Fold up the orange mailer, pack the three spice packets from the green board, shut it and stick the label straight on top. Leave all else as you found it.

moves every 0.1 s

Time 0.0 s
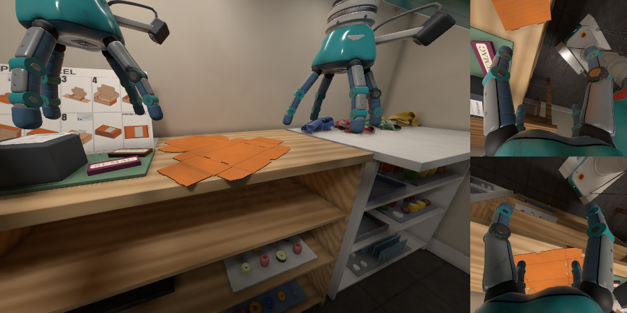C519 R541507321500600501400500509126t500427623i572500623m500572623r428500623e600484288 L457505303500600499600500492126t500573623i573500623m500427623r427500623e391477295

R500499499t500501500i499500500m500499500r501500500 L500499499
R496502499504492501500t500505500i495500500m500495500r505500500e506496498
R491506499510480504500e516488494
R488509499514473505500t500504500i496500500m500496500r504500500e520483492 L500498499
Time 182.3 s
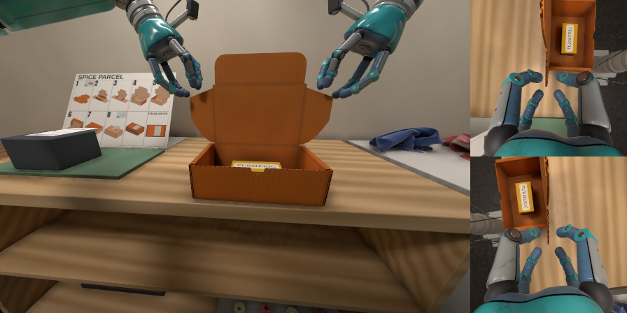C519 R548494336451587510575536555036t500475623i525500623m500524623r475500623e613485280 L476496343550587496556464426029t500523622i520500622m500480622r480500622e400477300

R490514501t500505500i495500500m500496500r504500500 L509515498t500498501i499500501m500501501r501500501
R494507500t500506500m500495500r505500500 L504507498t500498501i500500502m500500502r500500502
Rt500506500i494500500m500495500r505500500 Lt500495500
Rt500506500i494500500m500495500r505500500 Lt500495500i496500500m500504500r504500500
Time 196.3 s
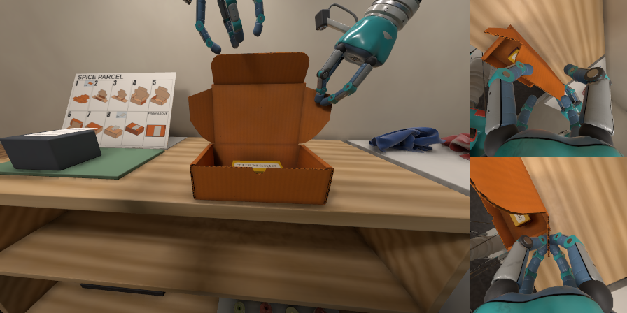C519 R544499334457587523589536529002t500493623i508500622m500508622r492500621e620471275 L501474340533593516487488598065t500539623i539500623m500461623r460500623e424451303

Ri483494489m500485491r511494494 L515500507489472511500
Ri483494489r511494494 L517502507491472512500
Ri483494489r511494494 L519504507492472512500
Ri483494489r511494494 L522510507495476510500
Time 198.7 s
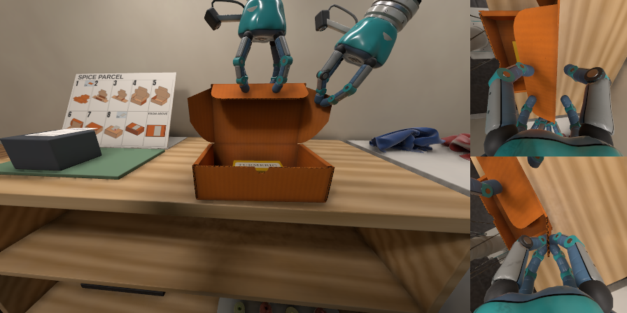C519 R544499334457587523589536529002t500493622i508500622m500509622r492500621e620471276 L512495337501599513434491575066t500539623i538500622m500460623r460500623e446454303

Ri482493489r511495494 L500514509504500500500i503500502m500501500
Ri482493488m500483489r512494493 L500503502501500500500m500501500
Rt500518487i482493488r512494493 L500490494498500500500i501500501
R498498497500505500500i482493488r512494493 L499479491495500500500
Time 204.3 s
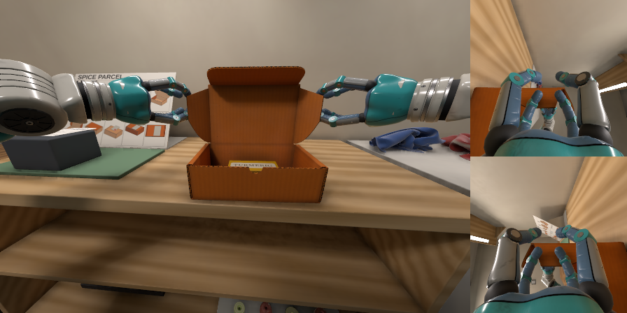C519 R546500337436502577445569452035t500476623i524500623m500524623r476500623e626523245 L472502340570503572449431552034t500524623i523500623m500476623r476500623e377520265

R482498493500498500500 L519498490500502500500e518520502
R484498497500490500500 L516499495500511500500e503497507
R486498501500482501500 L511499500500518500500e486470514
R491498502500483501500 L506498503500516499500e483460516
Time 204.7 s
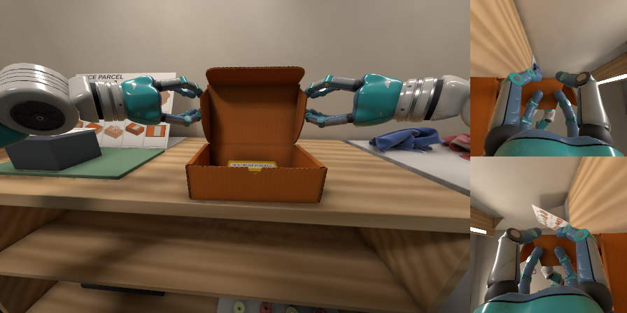C519 R538500335425502567453569445034t500476623i524500623m500523623r477500623e629514250 L479503338579503561458431559033t500524623i523500623m500477623r477500623e378518269

R500498503500490501500 L502497502500511499500
R500498502500493500500r498500501e510430520 L502497500500509500500m500498501r498500501
R502498503500493500500m500503501 L502498501500508500500
R502498503500493501500 L503498502500508500500
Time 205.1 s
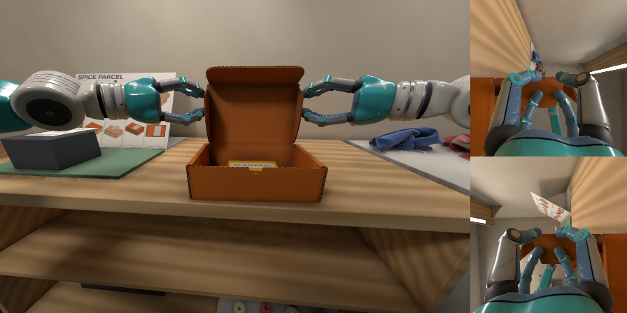C519 R538500336417501556460569439034t500476623i524500623m500523623r477500623e635484258 L481503338588502548466432565033t500524623i523500623m500477623r477500623e373502274

R501497502500492500500r497500501 L502497501500508500500
R498498501499491500500 L502497501500507500500m500497501
R497498501499491500500 L501498502500507499500r497500501e504463513
R496499500500492500500 L501498502501508499500
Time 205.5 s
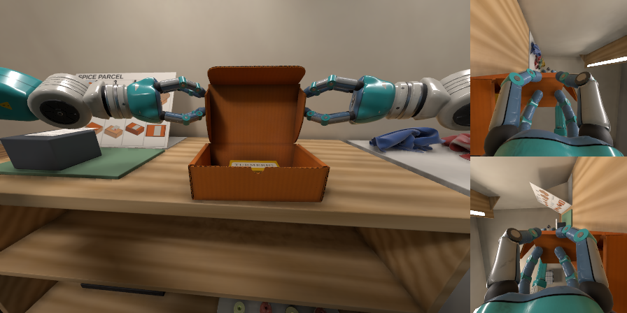C519 R538500337411501545468568434034t500476623i524500623m500523623r476500623e632472263 L481503339593501538473432568033t500524623i523500623m500477623r477500623e373485280

R496499501500491500500m500503501 L502497502501509500500
R495498503500485501500 L504497503500515500500
R494498505501476502500 L506498504500524499500
R493499506500471501500 L507499505500529500500
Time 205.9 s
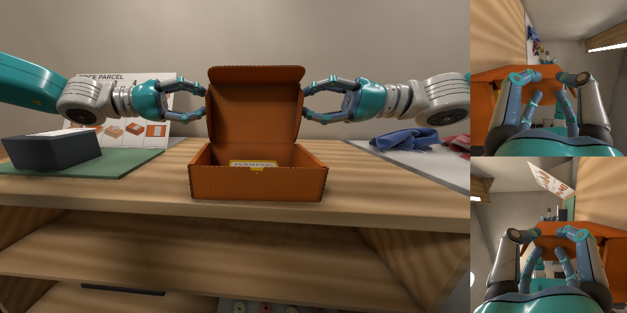C519 R537500339403499523483568429035t500476623i524500623m500524623r476500623e624467271 L482502340599499515488432572034t500524623i523500623m500476623r476500623e381472288

R493500505500471500500r498500501 L507500504500529501500m500498501
R493499502500473501500 L506499502500527500500
R493500502500475501500e451513531 L507499501500526500500e546502526
R493500502500477501500e448516528 L507500501500524500500m500499501e550502523
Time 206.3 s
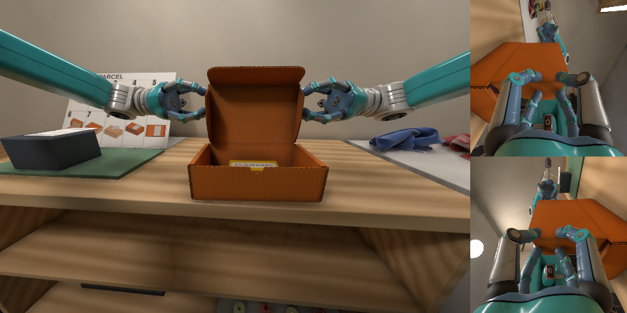C519 R536500339401499483512568428036t500476623i524500623m500525624r475500624e607470285 L484502341597499475518432571035t500524623i523500623m500475623r475500623e398470299

R493501498504485501500m500501500e467512516 L506501497504515500500e533501513
R495504492508494500500r499500500e491501504 L504504492508505499500e510498503
R496505487513499500500m500499500r501500500e505490498 L502505487513501499500r501500500e498492498
R497505487516500500500m500499500e508485496 L502505487515500499500m500499500e496487496
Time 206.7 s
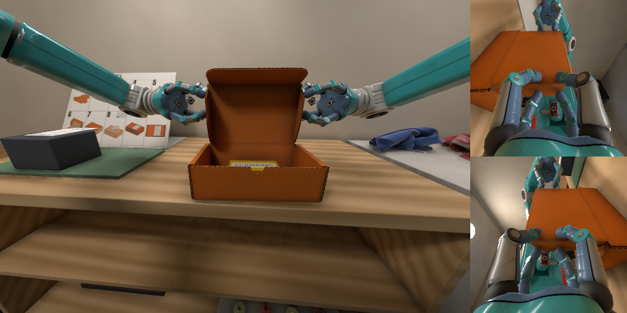C519 R535501337405503469522576438037t500476623i524500623m500526623r474500624e600471288 L484504339592503462527424559034t500524623i523500623m500476624r475500624e406468302

R497504492511501500500e505491498 L502504491510500500500m500499500
Rm500499500r502500500
R498500499t500501499r501500499 L502501499501500500500
R498499499500500500500r501500499
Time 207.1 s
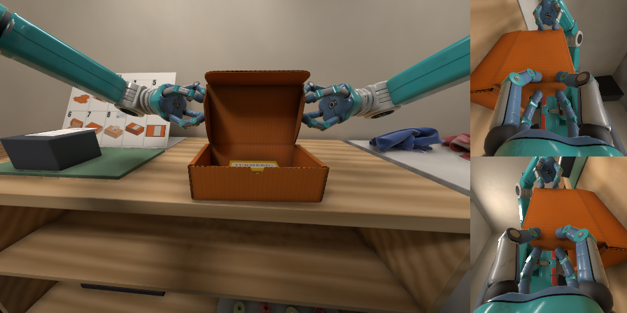C519 R534503335405506470522581446036t500475624i524500623m500525623r475500624e601468287 L484505337592506462527419552035t500524623i523500623m500476623r475500624e405466301

Rt500502499m500499500r501500499 Lr501500499
R498500497502500500500 L502501496502499500500
R498503490512500500500 L503504489512499499500
R497506482522500499500 L503506483522500499500t500499499m500499501
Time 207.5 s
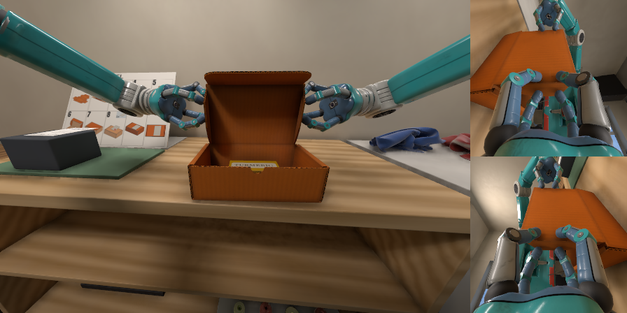C519 R534503333405508471522585452036t500475623i524500623m500524623r476500623e603466286 L484506335593508463526415546035t500525624i523500623m500476623r476500623e403465300

R498508480526500499500t500502500m500499500e513479490 L502508481526500499500e495478494
R498509482527500499500 L501510482527500499500e496477494
R498511484526500499500t500503500 L501511484527500499500
R498511485525500499500t500504499e513490490 L501512485526500499500t500499500e487494492
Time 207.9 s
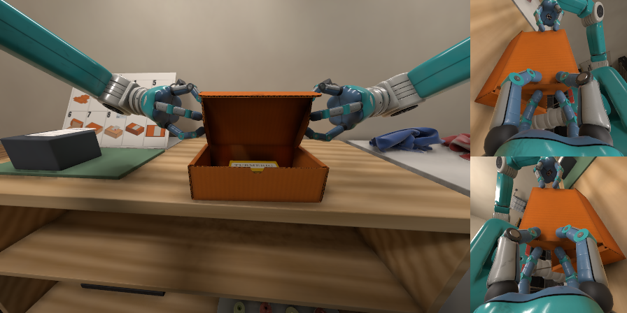C519 R534508326405520476523597488035t500475624i524500623m500523623r476500623e610459282 L484510328593521468525404510034t500524623i523500623m500477623r476500623e399457297

R498509488523500498500m500501500e508489492 L501510488523500499500e491493494
R498509489520500499500e508493493 L501509489520500499500e493496495
R499508491516500499500 L501508491516500499500e491500495
R499506492513500499500t500503499 L501506492513500499500e494498496
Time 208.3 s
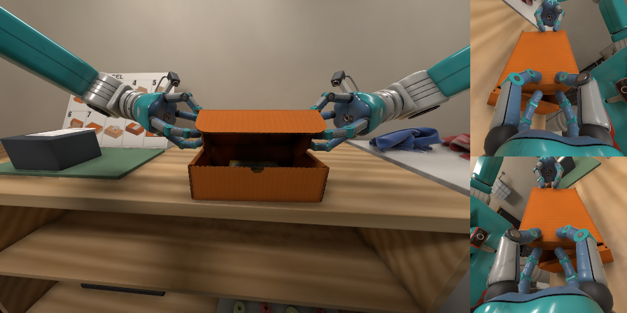C519 R534513322405528484525595517035t500476623i524500623m500524623r476500623e613456278 L484515324593528476524405481034t500524623i523500623m500476623r476500623e394455295

L501503495508500500500
R499500498502500500500
Rr500500501
hold
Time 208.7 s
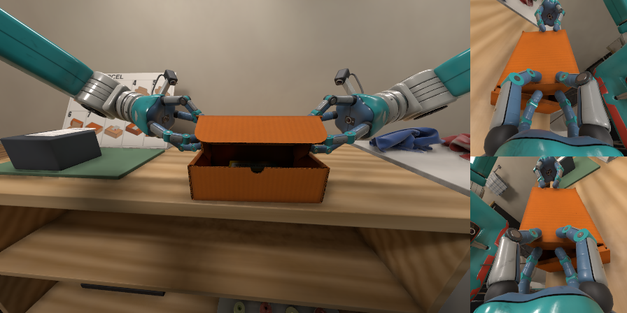C519 R533513321405529486525594524035t500476623i524500623m500525623r476500623e615456277 L484516323593530478524406474034t500524623i523500623m500476623r476500623e394454294

Rm500499501
L498498499t500500501
Rt500502499 L489496499
R499499499 L484491496t500503500i503500500m500497500r497500500
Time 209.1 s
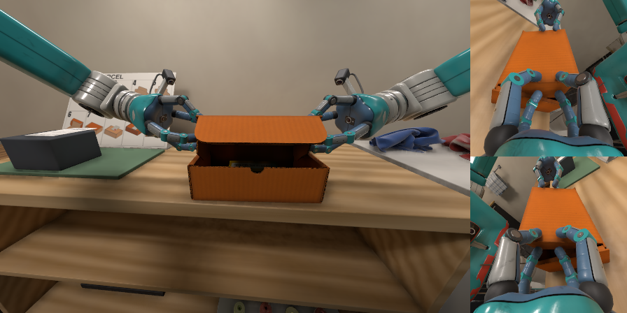C519 R533513321405529486525594524034t500477623i524500623m500524624r476500624e615456277 L482515323593530478524406474035t500524624i523500623m500475624r476500623e393454293

L492482488499499502500
Rt500501499m500500499r501500499 L502475482496497508500t500504500i504500500r496500501
L508476482492493518500t500502500
L508481485490489524500t500503500i503500500m500497500r497500500
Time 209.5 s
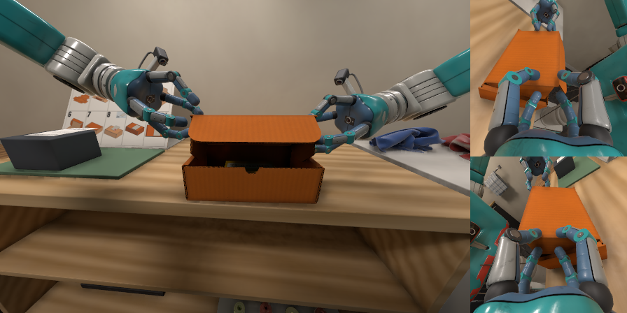C519 R533513321405529486525594523034t500477623i524500623m500524623r475500623e615456277 L481507317589541481537409482041t500528623i527500623m500473624r473500623e391441287

Rt500501500 L508485488490487527500
L509488490490485527500t500503500i503500500m500497500r497500500
L510489490491483526500
Rt500501500 L511490491493481526500t500503500i503500500m500497500r497500500e555453474
